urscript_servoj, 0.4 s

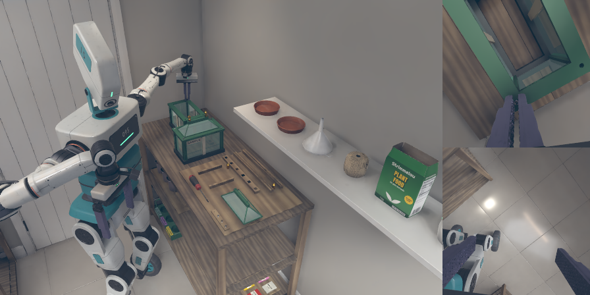R joints 159 73 -129 119 -62 105 -137, 320 -349 342, 0 0 -100, 0 -100 0, 128. L joints 68 102 -85 23 -77 87 -143, 34 855 173, -5 3 -100, -90 -44 3, 8. Torso joints 394. Base. Camera 888 -999 1159, -26 79 -56, 95 32 0
servoj([2.7690, 1.2754, -2.2598, 2.0808, -1.0747, 1.8399, -2.3829]) # right
rq_move(0) # right
servoj([1.1912, 1.7752, -1.4822, 0.3940, -1.3362, 1.5125, -2.4973]) # left
rq_move(240) # left
set_torso([0.394])
set_base([0.000, 0.000, 0.0000])

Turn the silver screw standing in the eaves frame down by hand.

servoj([2.7690, 1.2762, -2.2599, 2.0821, -1.0751, 1.8397, -2.3823]) # right
servoj([1.2217, 1.7853, -1.4890, 0.4131, -1.3587, 1.5124, -2.7808]) # left
rq_move(220) # left
